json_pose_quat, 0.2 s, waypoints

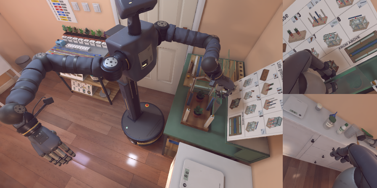R 160 -621 358, 0 0 -100, 100 0 0, 96, tips 15 -12 123, 21 106 124, 4 106 125, -13 107 122, -28 104 102. L 578 75 291, 7 0 -100, -92 -39 -7, 0, tips 16 -39 124, 25 -51 126, 7 -53 125, -10 -43 56, -22 -42 51. Base. Camera 555 -517 913, -44 44 -79, 77 63 -8
{"right": {"position": [0.160, -0.621, 0.358], "rotation": [0.001, -0.706, -0.708, 0.001], "gripper": 0.096, "thumb": [0.015, -0.012, 0.123], "index": [0.021, 0.106, 0.124], "middle": [0.004, 0.106, 0.125], "ring": [-0.013, 0.107, 0.122], "little": [-0.028, 0.104, 0.102]}, "left": {"position": [0.578, 0.075, 0.291], "rotation": [0.019, -0.833, 0.552, -0.031], "gripper": 0.000, "thumb": [0.016, -0.039, 0.124], "index": [0.025, -0.051, 0.126], "middle": [0.007, -0.053, 0.125], "ring": [-0.010, -0.043, 0.056], "little": [-0.022, -0.042, 0.051]}, "base": [0.000, 0.000, 0.000]}

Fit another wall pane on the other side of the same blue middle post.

{"right": {"position": [0.160, -0.620, 0.358]}, "left": {"position": [0.577, 0.074, 0.272], "rotation": [0.021, -0.833, 0.552, -0.033], "thumb": [0.019, -0.058, 0.117], "index": [0.021, -0.040, 0.121], "middle": [0.005, -0.046, 0.122], "ring": [-0.011, -0.043, 0.055], "little": [-0.021, -0.042, 0.051]}}
